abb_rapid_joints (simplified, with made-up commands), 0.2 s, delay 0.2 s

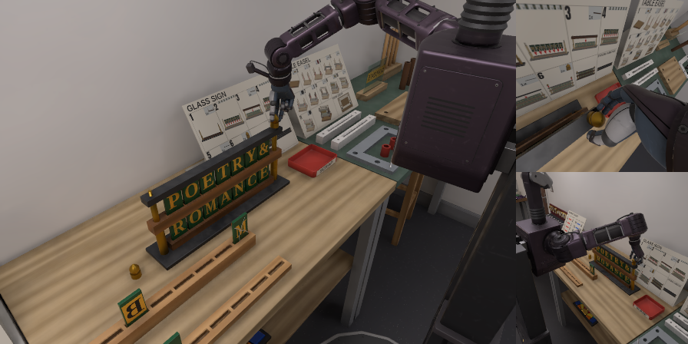R joints 106 28 -128 88 96 -69 128, 533 -139 241, -12 40 -91, 26 -87 -42, 37, tips 13 14 104, 20 64 105, 6 64 105, -8 34 54, -18 33 49. Torso joints 850. Base. Camera -36 652 729, 51 -64 -58, -78 -62 -1
MoveAbsJ [106.1,28.4,-127.9,88.1,96.1,-68.9,128.2], v10, fine, tool0;
g_MoveTo 36.9;
Set_thumb [13.3,14.5,104.3];
Set_index [19.6,64.0,104.8];
Set_middle [5.6,64.0,104.9];
Set_ring [-8.0,34.2,54.4];
Set_little [-18.3,33.4,48.7];
Set_torso [849.8];
Set_base [0.0,0.0,0.0];

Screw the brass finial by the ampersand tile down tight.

MoveAbsJ [103.7,32.9,-123.3,89.3,89.6,-61.3,77.5], v100, fine, tool0;
Set_thumb [13.5,15.0,104.2];
Set_index [19.6,63.8,104.8];
Set_middle [5.6,63.9,104.9];
Set_ring [-8.0,34.2,54.9];
Set_little [-17.3,32.4,49.7];
Set_torso [849.0];
Set_base [0.0,-0.1,0.0];
